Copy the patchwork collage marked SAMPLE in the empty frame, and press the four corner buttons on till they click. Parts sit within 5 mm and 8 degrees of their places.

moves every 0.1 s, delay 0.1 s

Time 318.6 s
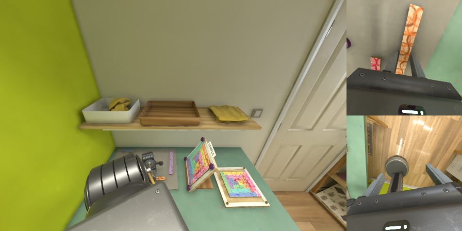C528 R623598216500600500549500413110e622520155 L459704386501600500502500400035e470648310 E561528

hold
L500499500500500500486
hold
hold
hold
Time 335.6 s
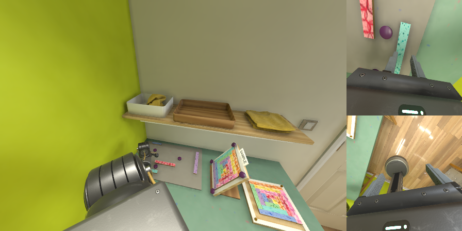C528 R623598215500600500549500413110e622521155 L448695403501600500475500403035e464641328 E561528

L491507509
L497505503500499500500
hold
hold
hold
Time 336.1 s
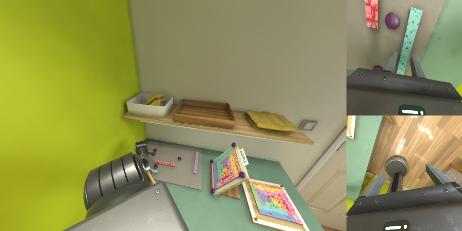C528 R623598215500600500549500413110e622521155 L443698408501600500476500403035e462639333 E561528

L499500500
hold
hold
hold
L500503498
L501507496
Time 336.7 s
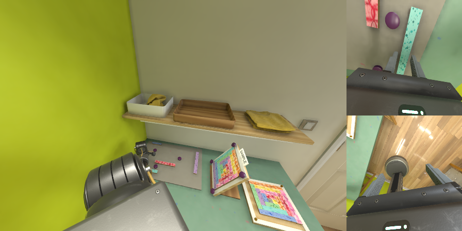C528 R623598215500600500549500413110e622521155 L443698408501600500476500403035e462639333 E561528

L501512496
L500514498
L500513500
L500510500
hold
